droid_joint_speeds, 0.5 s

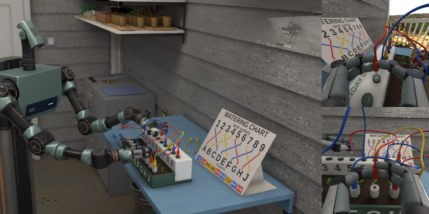R joints 44 -6 49 89 -47 -5, 779 -3 134, 64 77 7, 76 -64 8, 6, tips 0 -13 129, 12 9 131, -12 11 131. L joints 32 -5 86 21 -41 62, 782 139 170, 94 -29 -17, -31 -95 -9, 6, tips 0 13 129, 12 -9 130, -12 -10 130. Torso joints 659. Base. Camera 1611 -1499 842, -44 85 -28, 88 47 2

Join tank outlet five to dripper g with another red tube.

[0.02, 0.01, -0.12, 0.13, -0.01, -0.16, 1.00, 0.000, 0.000, 0.000, 0.000, 0.000, 0.000, 0.000, 0.000, 0.000, -0.03, 0.00, -0.05, 0.03, 0.07, -0.06, 1.00, 0.000, 0.000, 0.000, 0.000, 0.000, 0.000, 0.000, 0.000, 0.000, 0.000, 0.000, 0.000, 0.000]
